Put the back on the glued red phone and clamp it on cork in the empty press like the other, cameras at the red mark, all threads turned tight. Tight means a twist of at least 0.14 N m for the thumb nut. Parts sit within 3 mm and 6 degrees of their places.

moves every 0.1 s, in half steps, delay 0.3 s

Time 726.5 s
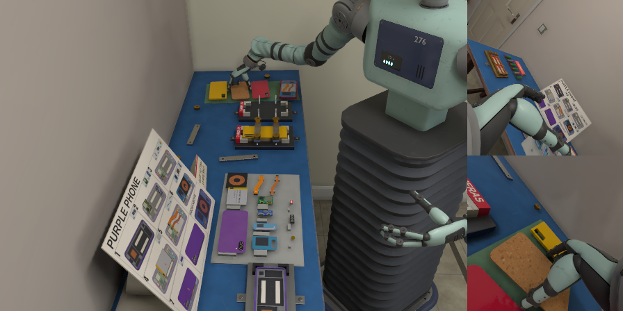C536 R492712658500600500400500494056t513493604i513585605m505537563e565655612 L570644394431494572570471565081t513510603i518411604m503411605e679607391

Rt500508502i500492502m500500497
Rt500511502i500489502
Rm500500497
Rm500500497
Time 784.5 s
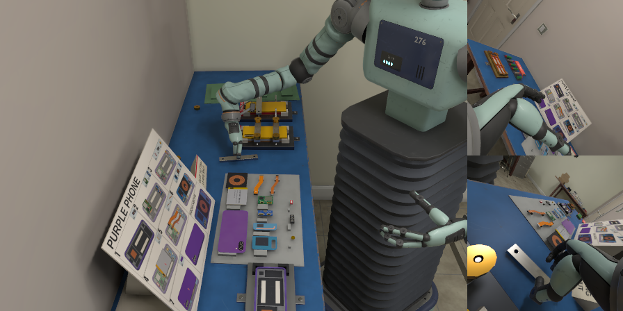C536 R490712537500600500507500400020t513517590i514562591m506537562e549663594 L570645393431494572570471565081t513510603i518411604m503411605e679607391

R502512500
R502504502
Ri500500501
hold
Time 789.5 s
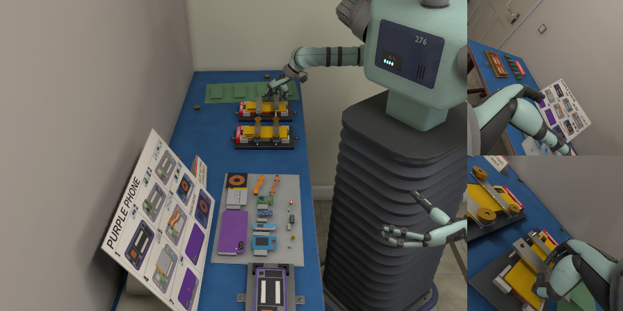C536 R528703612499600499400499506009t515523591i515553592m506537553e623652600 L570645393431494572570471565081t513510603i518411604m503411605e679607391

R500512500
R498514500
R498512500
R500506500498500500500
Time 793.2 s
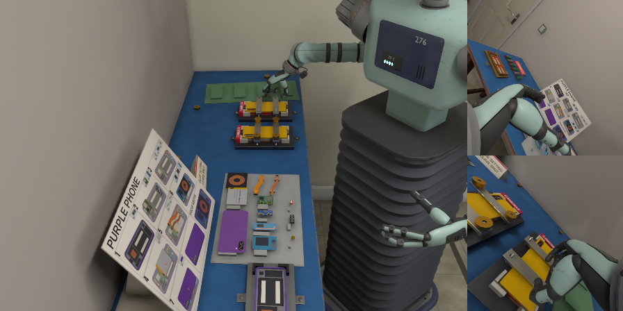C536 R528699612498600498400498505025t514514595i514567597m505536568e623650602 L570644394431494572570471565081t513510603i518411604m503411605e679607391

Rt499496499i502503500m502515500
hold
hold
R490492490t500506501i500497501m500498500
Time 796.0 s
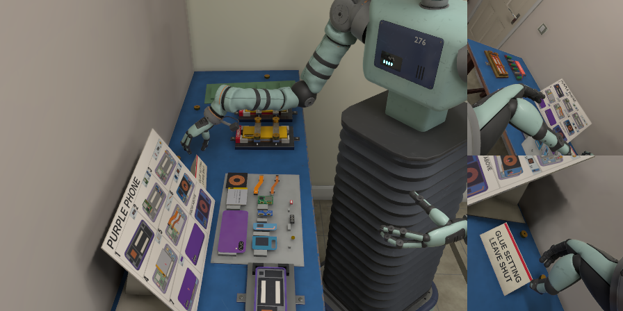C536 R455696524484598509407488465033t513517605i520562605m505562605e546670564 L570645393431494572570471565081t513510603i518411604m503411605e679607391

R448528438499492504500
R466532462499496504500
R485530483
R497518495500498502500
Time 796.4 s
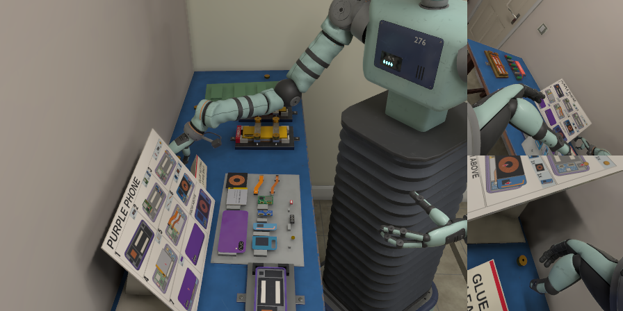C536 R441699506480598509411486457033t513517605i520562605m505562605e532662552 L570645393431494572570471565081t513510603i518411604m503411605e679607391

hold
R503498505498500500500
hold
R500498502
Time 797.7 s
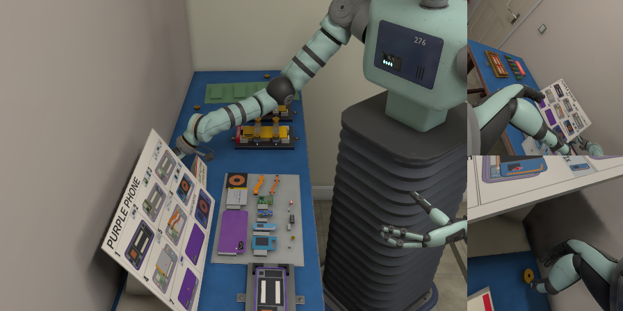C536 R436705500478597509412484455033t513517605i520562605m505562605e527657546 L570645393431494572570471565081t513510603i518411604m503411605e679607391

hold
R502506502
R502518502
R502524502
R502526502
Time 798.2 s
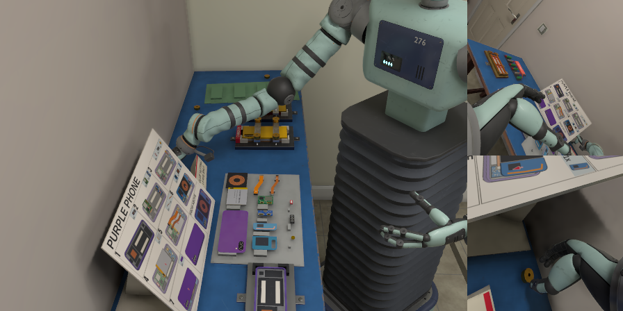C536 R436705500478597509412484455033t513517605i520562605m505562605e527657547 L570645393431494572570471565081t513510603i518411604m503411605e679607391

R502522502
R502514502
R502506502
hold
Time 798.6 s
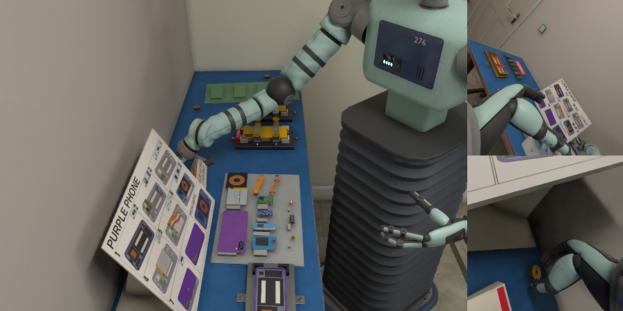C536 R436711500478597509412484455033t513517605i520562605m505562605e527657546 L570645393431494572570471565081t513510603i518411604m503411605e679607391

hold
Rt501499500
Rt501503500i500498500m500498500
Rt501505500i500492500m500492500
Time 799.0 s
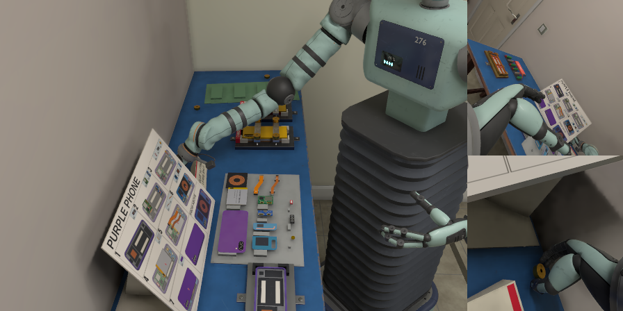C536 R436713500478597509412484455032t512517605i520562605m505562605e526656545 L570645393431494572570471565081t513510603i518411604m503411605e679607391

Ri500490500m500490500
Rt501505500i500495500m500496500
Rt501505500i500496500m500502500
Rt501504499i500499499m500500499
Rt501508498i499497499m500496499
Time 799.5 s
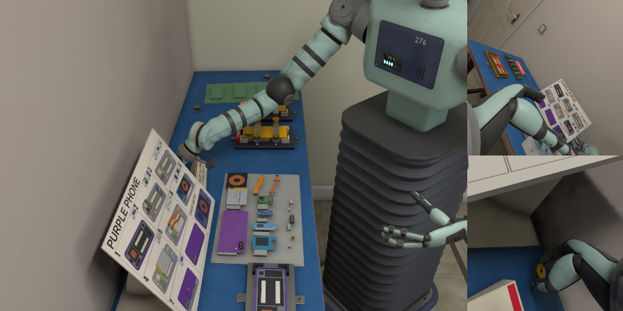C536 R436713500479597509412485455024t512520605i520556605m505556605e526656545 L570645393431494572570471565081t513510603i518411604m503411605e679607391

Rt502511497i499495498m500494498
R499498504m500495499
R501486504i499494499m500495499
R505468507500498500500t501508498i499495499m500496499
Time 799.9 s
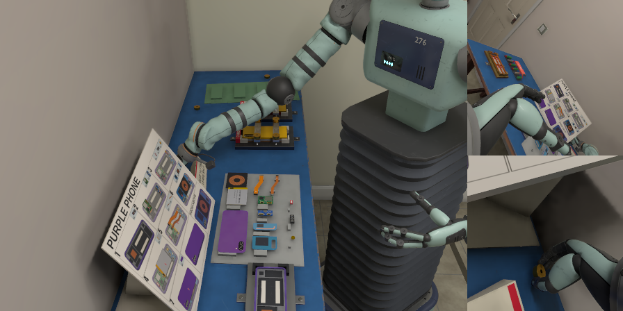C536 R436713500479597509412485455021t512521604i520554605m505556605e526656545 L570645393431494572570471565081t513510603i518411604m503411605e679607391

R517448521t500507499i499496499m500497499
R530436540500496500500
R544442561500494500500t501508499i500495499
R556454575500494500500t501510498m500496499
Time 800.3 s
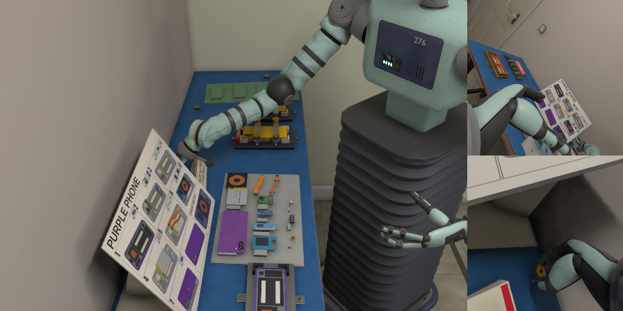C536 R436710501479597509412485454020t513522604i520554605m506555605e527657547 L570645393431494572570471565081t513510603i518411604m503411605e679607391

R561470582500494500500t501511497
R562482586500494500500i499495498
R564490586500494500500m499495498
R564494586500494498500
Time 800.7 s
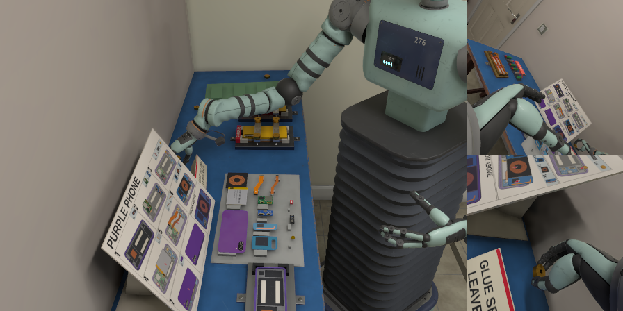C536 R445698512478597508414485451020t512522605i520554605m506555605e536665560 L570645393431494572571471565081t513510603i518411604m503411605e679607391

R564496586500494498500
R564498588500494500500
R565500589500494500500
R566500587498494498500
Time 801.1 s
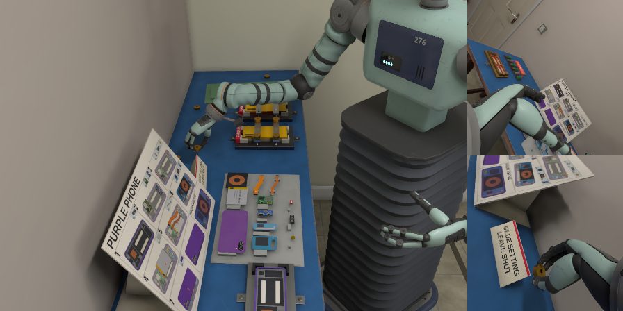C536 R459696531477597507417484447019t512522604i520554605m505554605e550669578 L570645393431494572570471565081t513510603i518411604m503411605e679607391

R564498586498494498500
R564498586500494500500
R564498586500494500500
R564498586500494500500
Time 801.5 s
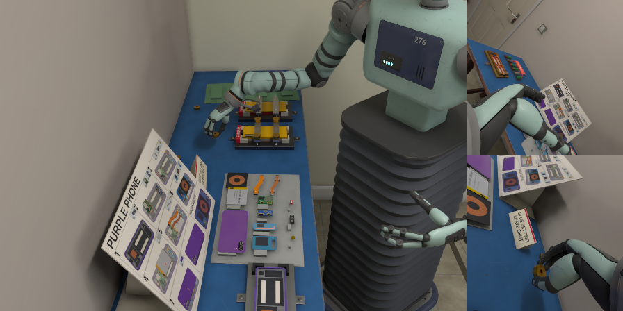C536 R474696549477597506419484443019t512522604i520554605m505554605e565667596 L570645393431494572570471565081t513510603i518411604m503411605e679607391

R564500586
R562500584500498498500e572442549
R562500584500496498500e567436544
R562500584500496500500t501508498i499495499m500496499e564428542
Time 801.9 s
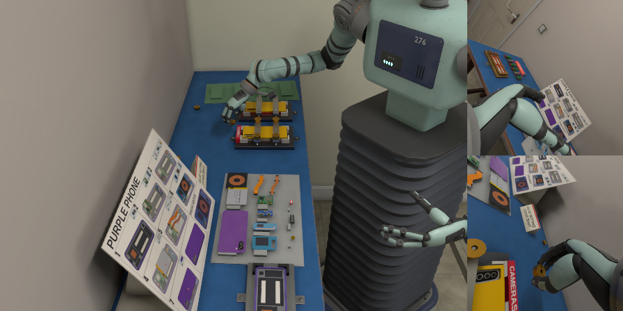C536 R488695568477597504422484440019t512522604i520554605m505554605e581657612 L570645393431494572571471565081t513510603i518411604m503411605e679607391

R559502580500496500500t501507498i499496499m500497499e553430534
R554504573
R539506556
R524508535t501507499
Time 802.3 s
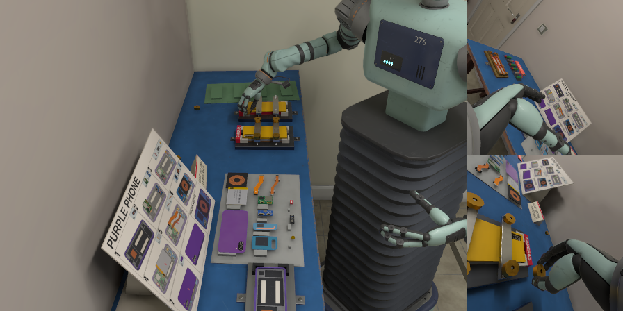C536 R502696587477597504424484437020t512522604i520554605m505554605e596642623 L570645394431494572570471565081t513510603i518411604m503411605e679607391

R511504516
hold
hold
hold
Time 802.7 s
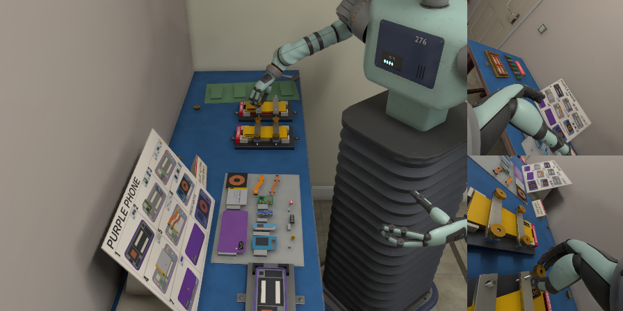C536 R511697599477597503424484437020t512521604i520554605m505554605e604632626 L570644394431494572570471565081t513510603i518411604m503411605e679607391

R500498500500498500500
R500500498
R499504496
R497508495
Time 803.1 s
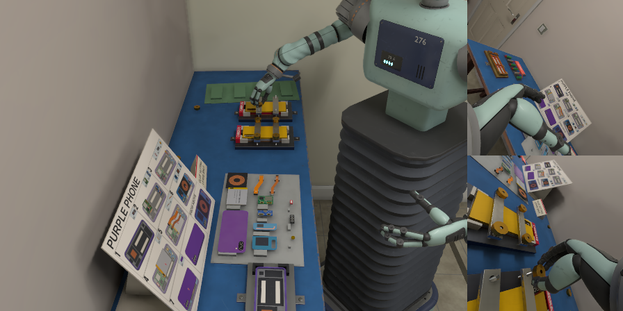C536 R512698600477597504424484436020t512521604i520554605m505554605e604632626 L570645394431494572570471565081t513510603i518411604m503411605e679607391

R496510497500498500500
R498510498
R498510500
R500510500
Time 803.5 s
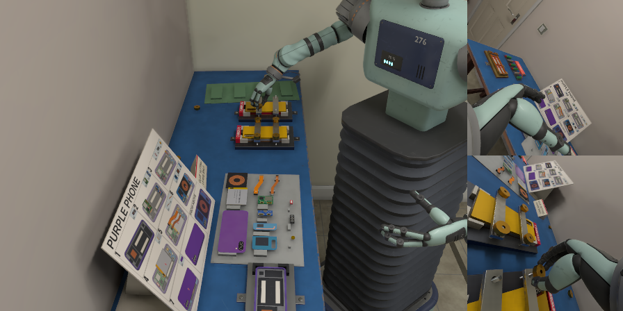C536 R511699599477597503425484436020t512521604i520554605m505554605e604633626 L570644394431494572570471565081t513510603i518411604m503411605e679607391

R500506500
hold
Rt501508498m500496498
Rt501510498i499495499m500495498
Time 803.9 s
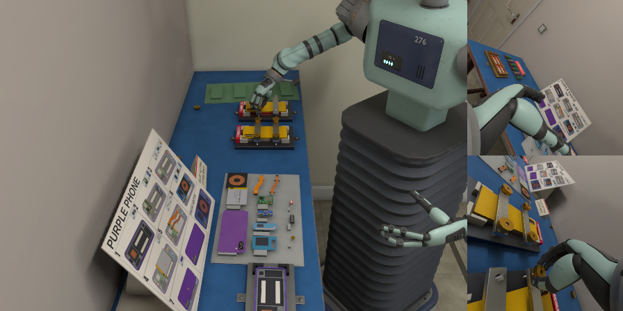C536 R511702599477597503425484435020t512521604i520554605m505555605e603634626 L570644394431494572570471565081t513510603i518411604m503411605e679607391

Rt501508498i499496499m500496498
Rt500502500i500499500m500499500
R500500500t500499500i500501500m500501500
Rt500498500i500501500m500501500
R500498500t500498500i500502500m500502500
Rt500497500i500503500m500502500
Rm500502500
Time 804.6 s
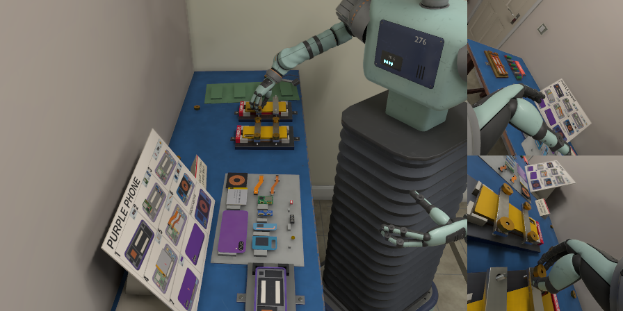C536 R511702599477597503425484435023t511520604i520555605m505556605e603635626 L570645394431494572570471565081t513510603i518411604m503411605e679607391

Rt501499500m500502500
Ri500502500
Rt501501500
hold
R498498498
R496498497
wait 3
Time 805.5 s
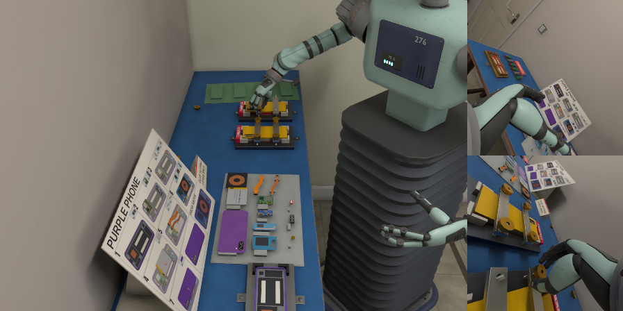C536 R511702599477597503425484435028t512519604i520559605m505559605e603635626 L570644394431494572570471565081t513510603i518411604m503411605e679607391

R498498502499502486500
R498498502497504473500
R495498503497504469500
R495498503497502471500
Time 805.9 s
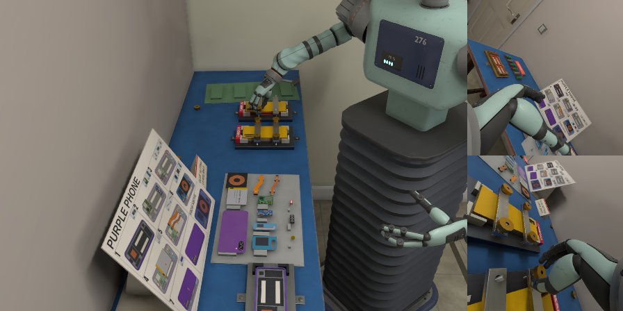C536 R511702599478598503425485436028t512519604i520559605m505559605e603635626 L570644394431494572570471565081t513510603i518411604m503411605e679607391

R498498502497502483500
hold
hold
hold
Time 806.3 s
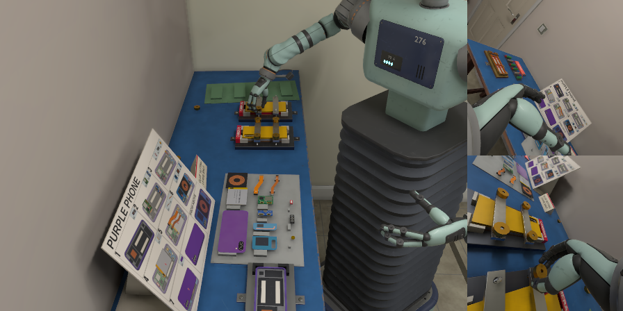C536 R511702599499600501422500437028t512519604i520559605m505559605e593629631 L570644394431494572570471565081t513510603i518411604m503411605e679607391

hold
R501500529498498500500
R498500548
R473500515
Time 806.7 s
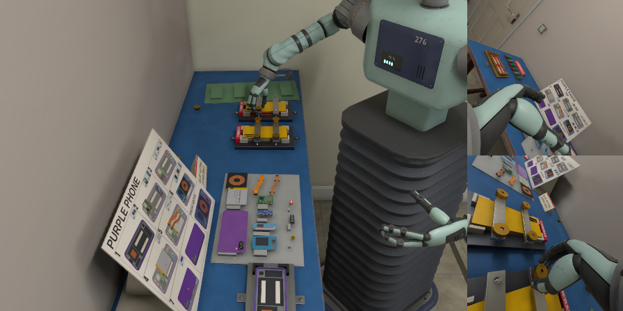C536 R511702599500600501422500438028t512519604i520559605m505559605e592628631 L570644394431494572570471565081t513510603i518411604m503411605e679607391

R456500474i499493499e456514498
R486498467e484506499
R527496472i500499500e520496500
R531496463e523500498
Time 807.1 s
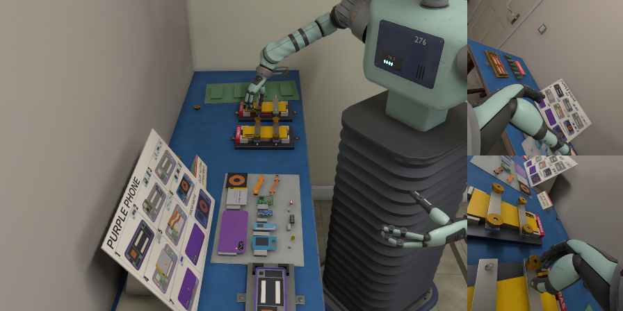C536 R507702603500600499422500437029t512519604i520561606m505559605e590628631 L570645394431494572570471565081t513510603i518411604m503411605e679607391

R522496455t505502500i500501500e511506496
R535496488t505507500e529494499
R546496528t503506499e544480502
R512498535t500502500
